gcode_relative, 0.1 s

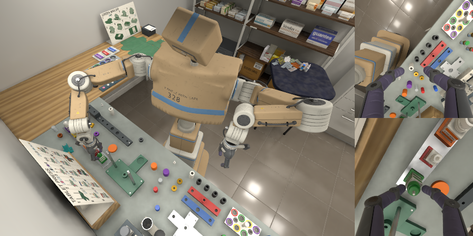R 396 -425 81, 0 0 -100, -97 -23 1, 31, tips 0 -24 146, 0 23 147. L 286 244 301, 1 0 -100, 93 36 1, 37, tips 0 27 146, 0 -27 147. Base. Camera 697 133 1081, -58 -17 -80, -33 94 4

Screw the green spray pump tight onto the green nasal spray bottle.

T1 G91 G1 X0.3 Y0.1 Z-0.4 A0.0 B0.0 C0.0 S29.8
T1 M100 (thumb) 0.0 3.0 0.0
T1 M100 (index) 0.0 -2.6 0.0
T2 G91 G1 X0.0 Y0.0 Z0.0 A0.0 B0.0 C0.0 S37.4
